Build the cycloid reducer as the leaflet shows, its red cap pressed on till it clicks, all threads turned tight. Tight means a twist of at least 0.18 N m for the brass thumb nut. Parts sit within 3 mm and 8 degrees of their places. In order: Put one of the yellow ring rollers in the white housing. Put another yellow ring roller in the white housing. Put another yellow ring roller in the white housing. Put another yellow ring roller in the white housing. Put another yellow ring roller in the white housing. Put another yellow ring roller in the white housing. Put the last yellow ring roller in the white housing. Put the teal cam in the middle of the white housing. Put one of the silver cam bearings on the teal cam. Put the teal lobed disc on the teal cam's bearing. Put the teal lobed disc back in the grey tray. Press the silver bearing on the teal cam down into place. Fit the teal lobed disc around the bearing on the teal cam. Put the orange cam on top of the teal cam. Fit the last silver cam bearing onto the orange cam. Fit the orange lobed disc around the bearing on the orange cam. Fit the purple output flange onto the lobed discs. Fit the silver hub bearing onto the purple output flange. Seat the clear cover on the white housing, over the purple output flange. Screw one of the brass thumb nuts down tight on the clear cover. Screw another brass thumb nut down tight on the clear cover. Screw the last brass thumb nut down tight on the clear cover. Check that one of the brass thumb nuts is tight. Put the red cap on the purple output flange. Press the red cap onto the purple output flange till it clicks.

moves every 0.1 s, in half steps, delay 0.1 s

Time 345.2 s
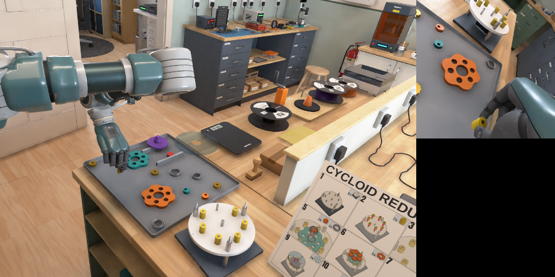C530 R450645440499600501566501425002t515535624i516560625m506544566r491541558l479540553e485558417

R593476452e536460398
R595476453e528460398
R593476452t502513496m500501499r500502499l500501499e519468399
R593478452e513474398
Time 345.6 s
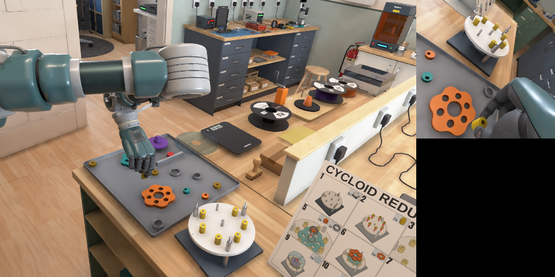C530 R471640430499600501566501425002t515535624i516560625m506544563r490542556l478541552e493550396

R593476452e507478398
R595476453e502494392
R593476452e497508395
R593476452
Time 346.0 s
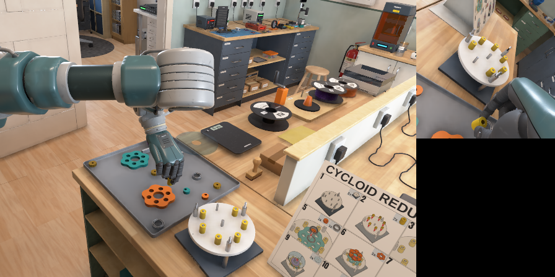C530 R491636420499600501566501425002t516535624i516560625m507545563r490543556l478542551e495546374

R593476454500500500500e488510413
R593478452e486518421
R593480452
R581494459
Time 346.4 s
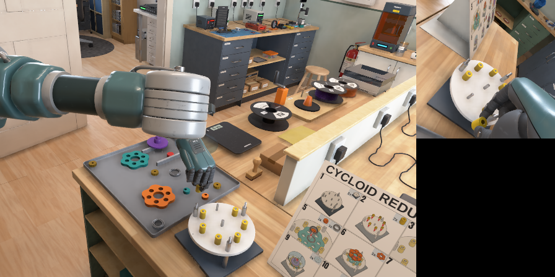C530 R511631410498600501566502424002t516535624i516560625m507545563r490543556l478542551e492549356

R558514471e493520473
R532520482e498526487
hold
hold
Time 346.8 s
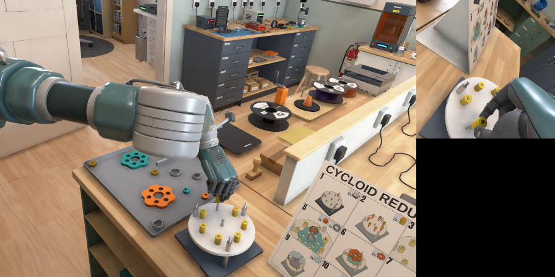C530 R522633405498600501566501424002t516535624i516560625m507545563r490543556l478542551e491552349

R496498501
hold
hold
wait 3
R495502503497500497500
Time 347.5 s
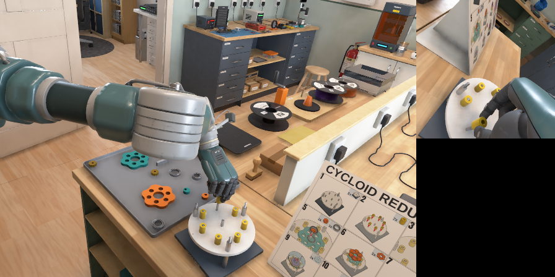C530 R522633405499600501566501425002t516535624i516560625m507545563r490543556l478542551e491553348

R494504505495500494500
R494504505493500494500
R495504503493500494500t503513496
R496504501
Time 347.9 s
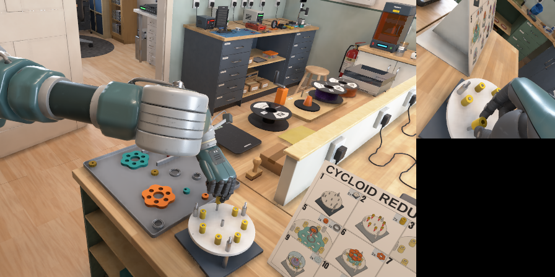C530 R522634405502600497566496425002t516535624i516560625m507545563r490543556l478542551e491553351

R496506501499500498500
R496508501
R496510501
R498508499
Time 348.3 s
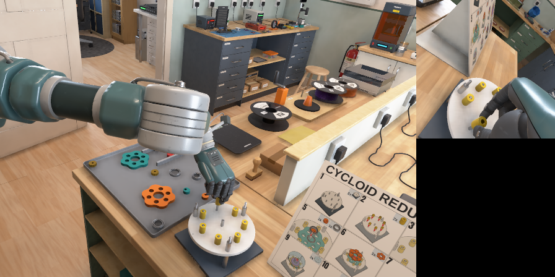C530 R522636406504600496565494425002t517536624i516560625m507545563r490543556l478542551e492553353

hold
hold
hold
R496496499
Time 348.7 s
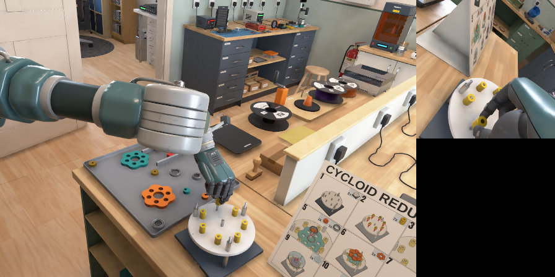C530 R522636406504600496566494425002t517536624i516560625m507545563r490543556l478542551e492553353

R496488499
R496490499
hold
Rt500512496
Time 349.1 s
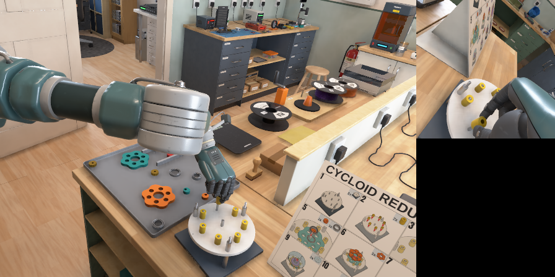C530 R522635405504600496566495425002t517535624i516560625m507545563r490543556l478542551e492553352

hold
hold
R498496499
hold
